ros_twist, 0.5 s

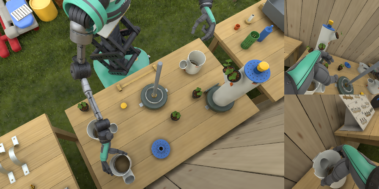R 476 -714 121, 81 -11 -57, -13 -99 0, 96, tips 16 -13 122, 21 105 124, 4 101 125, -13 98 122, -28 96 107. L 542 24 353, -18 -86 -49, -98 21 0, 46, tips 15 -16 124, 23 -77 125, 6 -77 125, -10 -40 66, -22 -39 60. Base. Camera 571 -629 1138, -16 29 -95, 88 48 0

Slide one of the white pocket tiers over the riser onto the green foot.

right_twist: {linear: {x: 0.008, y: 0.006, z: 0.072}, angular: {x: 0.01, y: -0.01, z: 0.06}}
right_gripper: {position: 0.086}
right_thumb: {thumb_x: -0.002, thumb_y: -0.002, thumb_z: 0.000}
right_index: {index_x: 0.001, index_y: -0.002, index_z: 0.000}
right_middle: {middle_x: 0.000, middle_y: 0.000, middle_z: 0.000}
right_ring: {ring_x: 0.000, ring_y: 0.000, ring_z: 0.000}
right_little: {little_x: 0.000, little_y: 0.000, little_z: 0.000}
left_twist: {linear: {x: 0.000, y: 0.000, z: 0.000}, angular: {x: 0.00, y: 0.00, z: 0.00}}
left_gripper: {position: 0.046}
left_thumb: {thumb_x: 0.000, thumb_y: 0.000, thumb_z: 0.000}
left_index: {index_x: 0.000, index_y: 0.000, index_z: 0.000}
left_middle: {middle_x: 0.000, middle_y: 0.000, middle_z: 0.000}
left_ring: {ring_x: 0.000, ring_y: 0.000, ring_z: 0.000}
left_little: {little_x: 0.000, little_y: 0.000, little_z: 0.000}
cmd_vel: {linear: {x: 0.000, y: 0.000}, angular: {z: 0.000}}
